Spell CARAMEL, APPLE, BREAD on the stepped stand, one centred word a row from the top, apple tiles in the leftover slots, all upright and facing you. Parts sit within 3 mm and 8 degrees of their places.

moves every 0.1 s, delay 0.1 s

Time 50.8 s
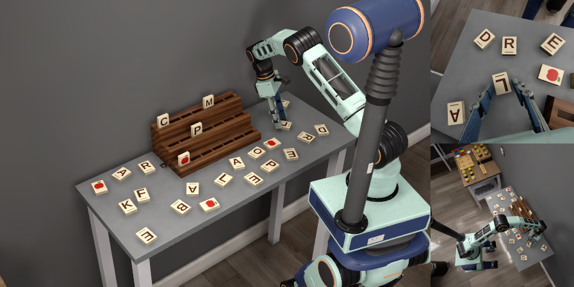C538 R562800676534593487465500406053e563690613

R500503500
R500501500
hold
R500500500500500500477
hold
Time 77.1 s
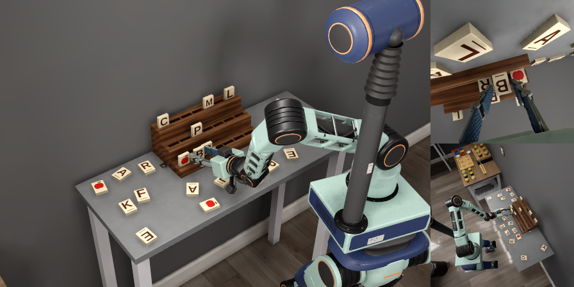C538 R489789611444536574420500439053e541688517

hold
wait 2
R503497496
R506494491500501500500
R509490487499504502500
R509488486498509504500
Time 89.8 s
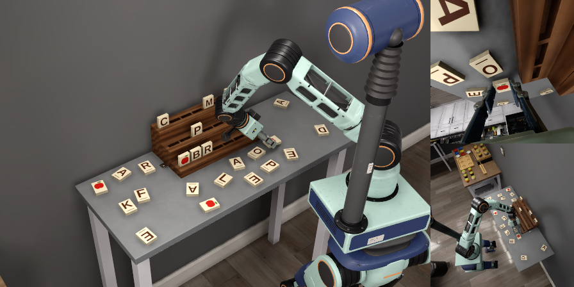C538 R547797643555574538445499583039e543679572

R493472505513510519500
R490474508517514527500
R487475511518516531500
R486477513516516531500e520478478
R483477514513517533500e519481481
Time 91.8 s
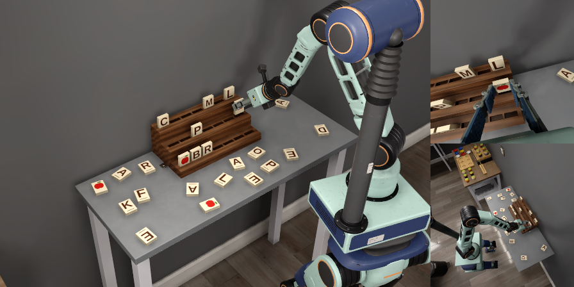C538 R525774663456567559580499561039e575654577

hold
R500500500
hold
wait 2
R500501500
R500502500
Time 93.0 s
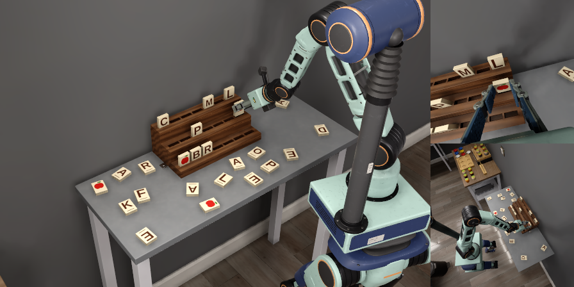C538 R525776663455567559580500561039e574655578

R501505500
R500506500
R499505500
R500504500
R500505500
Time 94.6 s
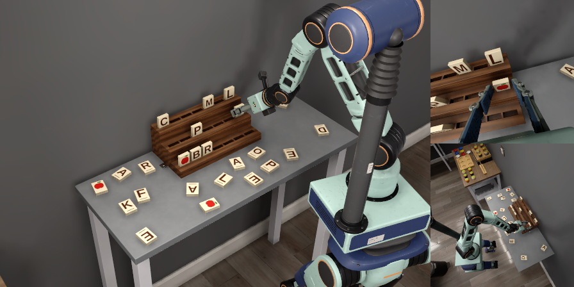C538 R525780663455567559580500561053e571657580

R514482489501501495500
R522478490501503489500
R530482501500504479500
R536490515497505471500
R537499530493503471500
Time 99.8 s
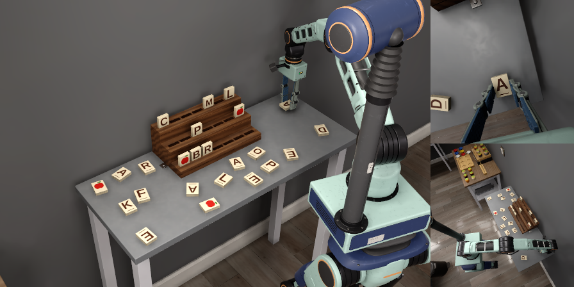C538 R573799704500600500443500582039e595690628

hold
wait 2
R499501500
R499503499500499500500
R499504499
hold
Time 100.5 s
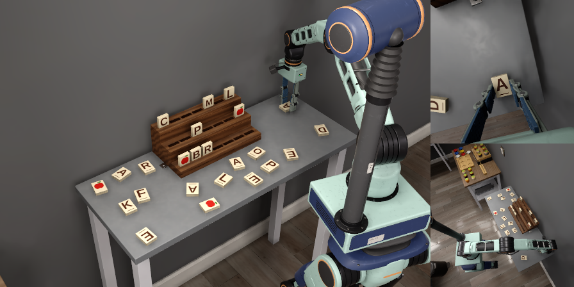C538 R573801704500600500442500582039e595691629

R500501500
hold
hold
R500500500500500500514
hold
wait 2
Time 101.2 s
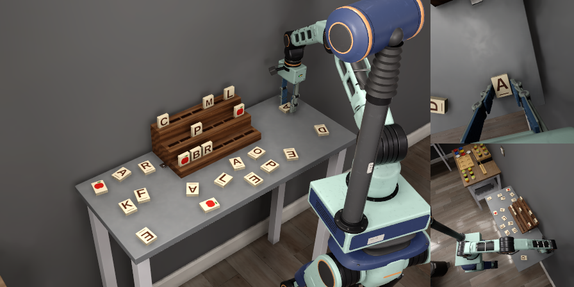C538 R573802704500600500442500582049e595692629

hold
hold
R500495500
R500490500501500499500
R499484499504500494500
R497480497508500488500
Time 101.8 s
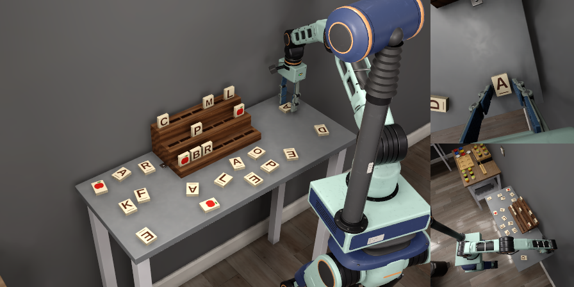C538 R573800704500600500442500582053e595690628

R494478496513500481500
R492480495516500477500
R491486495517500475500e441496466
R492492495517500475500e439508467
R494500496515500477500
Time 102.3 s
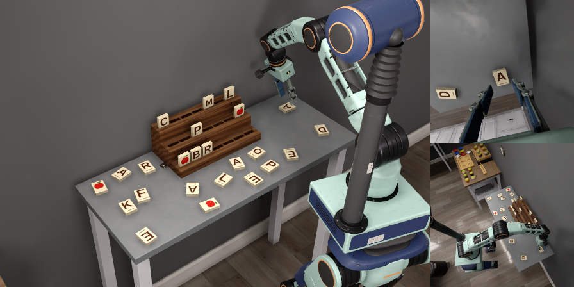C538 R570790702532592523442500582053e574682614

R496506498513500482500
R499511499508500489500
R499511499
R500507500
hold
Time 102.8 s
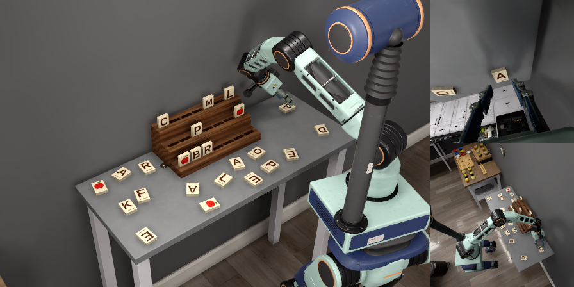C538 R568793700555575538443500582053e555691606

hold
hold
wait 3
R500505500500500499500
R499511499
R499515499
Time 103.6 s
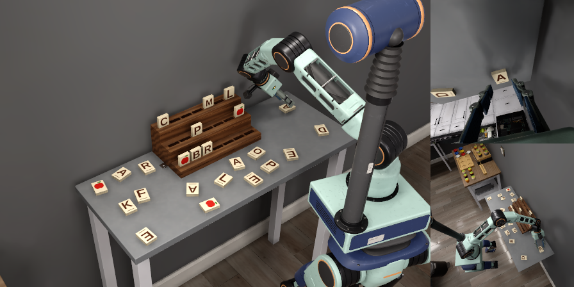C538 R568794700555574538442500582053e555692606

R500515500
R500511500
R500506500
R500503500
hold
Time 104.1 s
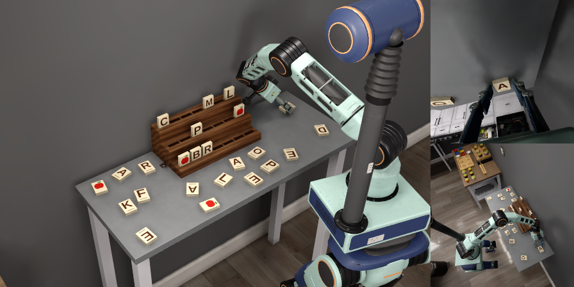C538 R567800700555574538443500582053e553696607

R500500500
R500500500500499500477
hold
hold
hold
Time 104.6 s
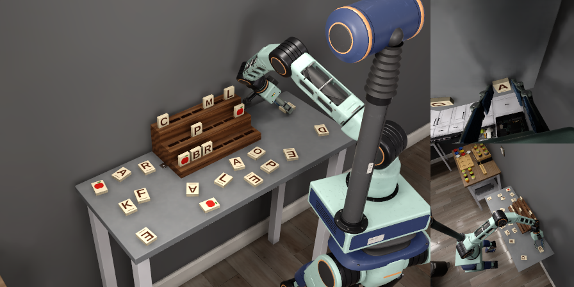C538 R567801700555574539442500581045e553696607

hold
hold
hold
hold
R500494500
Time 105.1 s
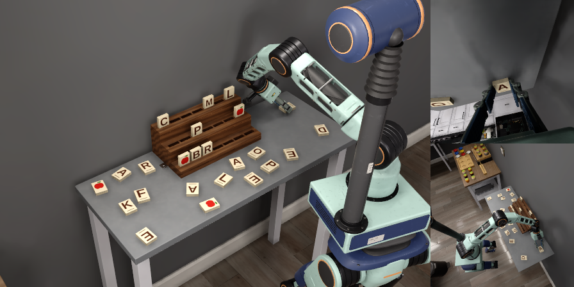C538 R567801700555574539442500581039e553696607

R499487499501501501500
R496477494504503505500
R492471489507505510500
R485470480512510518500
R479473472516514525500
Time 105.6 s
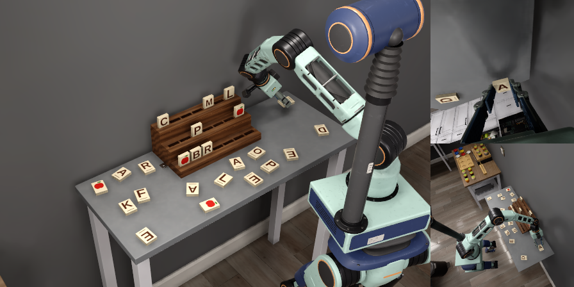C538 R565790697548577542447487584039e555687602

R474477464516515528500
R471480461513515528500
R469484460510515526500
R466487458509515527500
R465489456507514527500
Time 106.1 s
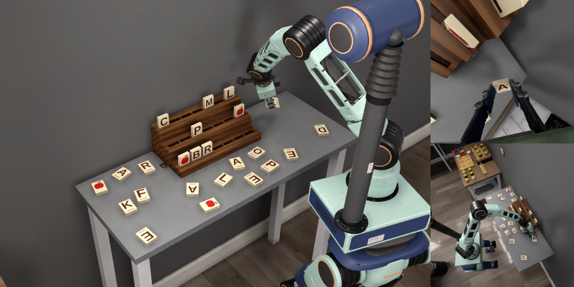C538 R549779676519582554490447584039e558666579

R466491457505513526500
R465494457504514527500
R465497457503514527500
R466500459501514529500
R467503460499514532500
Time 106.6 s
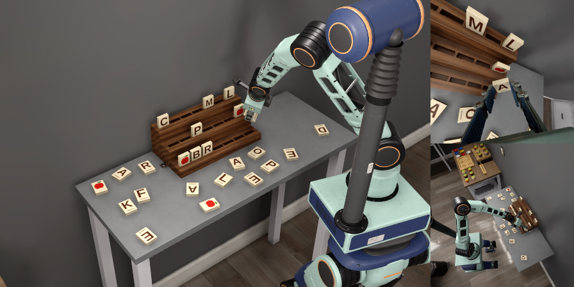C538 R530776653491580559539448576039e560658555

R471507466497514534500
R475510471495514535500e504497501
R481514479493512531500e502498518
R488515488493509525500e498502526
R492515495495505516500
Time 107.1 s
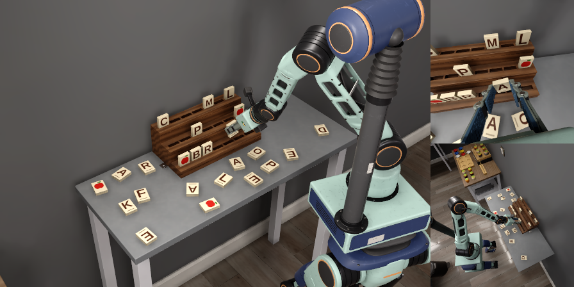C538 R517781637461570560577490562039e560658549

R495513500498501507500
R498508501499500501500
hold
hold
hold
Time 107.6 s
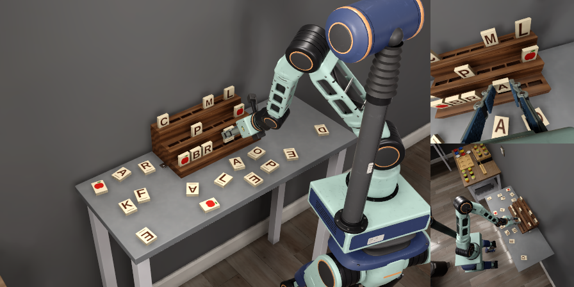C538 R515785637456567559580500560039e557661555

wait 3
R500501500
R500503499501500501500
R500504499
R500505500
R500505500
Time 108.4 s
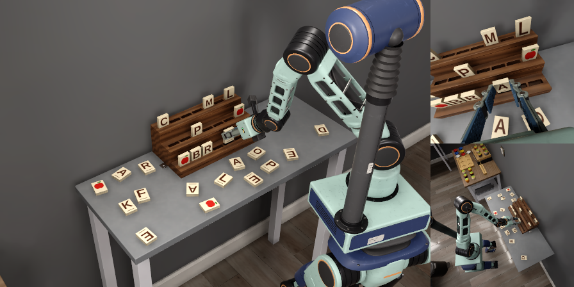C538 R515787637455566560580500560039e556662555

R500505500
R500504500
R500504500
R500505500
R500505500
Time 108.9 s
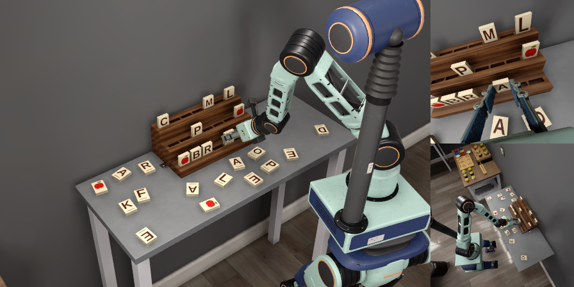C538 R515789637455566560580500560039e554664556

R500505500
R500505500
hold
R500501500
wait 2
R500501500499500499514
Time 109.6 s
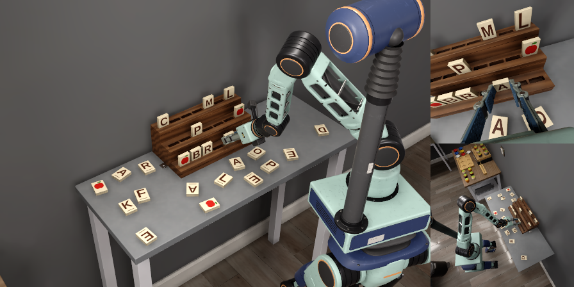C538 R515791637455566560580500560039e552666557

hold
hold
hold
hold
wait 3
R502496497
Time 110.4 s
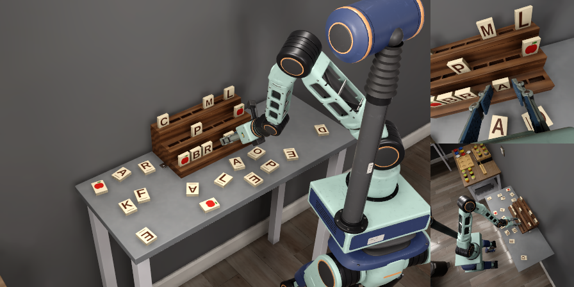C538 R515791637455567559580500560053e552666557

R505492493
R510485486499499499500
R514480479497499497500
R518482468492499493500
R520489459487499489500
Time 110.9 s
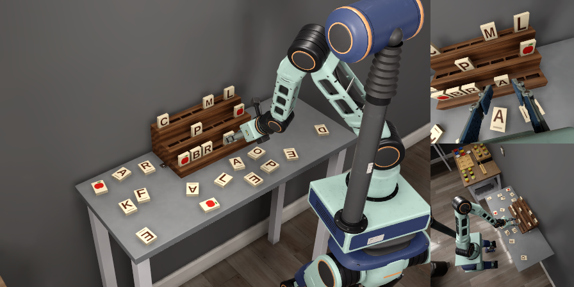C538 R519785631456569558579499561053e560658553

R521497453484498487500
R521504452484498486500
R520510453483498486500
R518514455483498486500
R514517466483498486500
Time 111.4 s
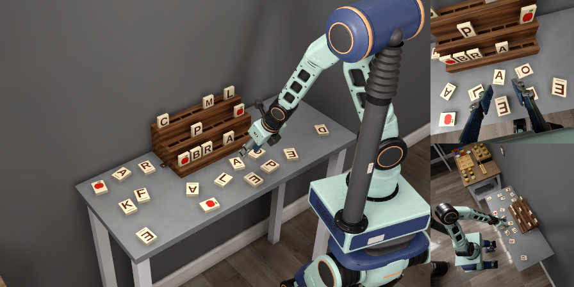C538 R529784609471588537577499564053e580647549

R509518477485498488500
R504516488490498493500
R501513495495499497500
R500507499
R499502500499500500500
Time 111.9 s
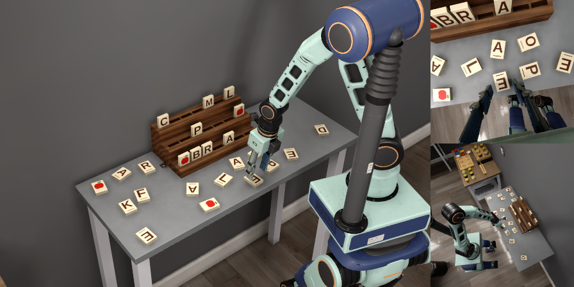C538 R534793596488598515575499566053e577649557

R500500500
hold
hold
hold
hold
R499506500
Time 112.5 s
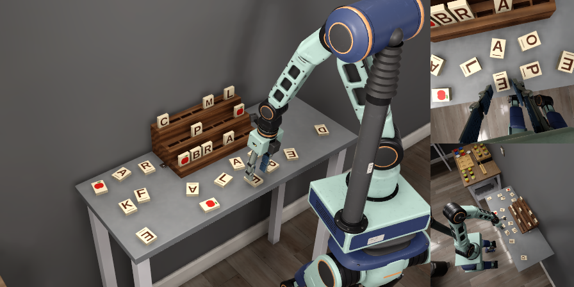C538 R534794596488598513575500566053e576649558

R499512500500501500500
R499515500
R500514500
R501511499
R500507500
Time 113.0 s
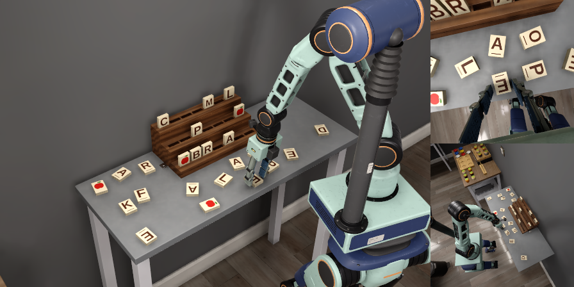C538 R534800596489598514575500566053e571652560

hold
hold
R500500500500500500477
hold
hold
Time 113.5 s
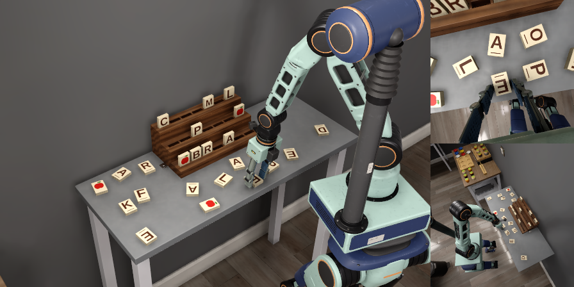C538 R534801596489598514575500566052e570653561

hold
hold
hold
hold
hold
R500494500
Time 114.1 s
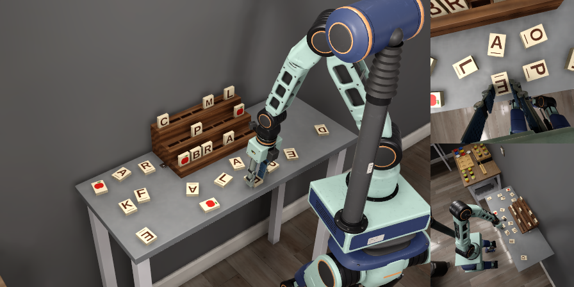C538 R534801596489598514575500566039e570653561

R500487500500499499500
R498481502499494495500
R494478505498488489500
R490480508498480481500
R488485510499474475500
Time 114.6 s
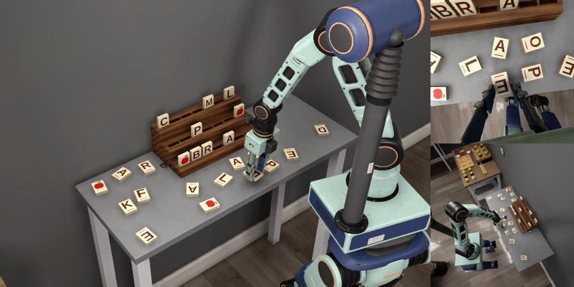C538 R533794596495599511569495572039e573651558

R486489511501471472500
R486491510502471472500
R485491511504471472500
R484493512505472473500
R484494512506472473500
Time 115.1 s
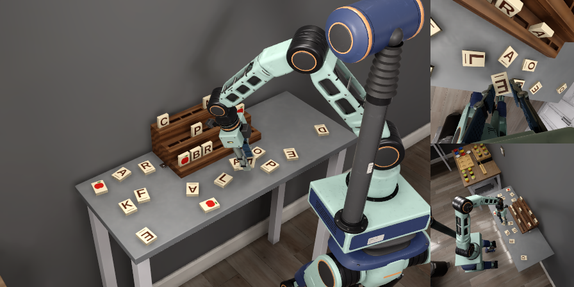C538 R526787602536591521516472595039e555663554

R484495513508471474500
R484495513510470475500
R484496513510470476500
R486497513511470478500e485526469
R487497514512469480500e491520466
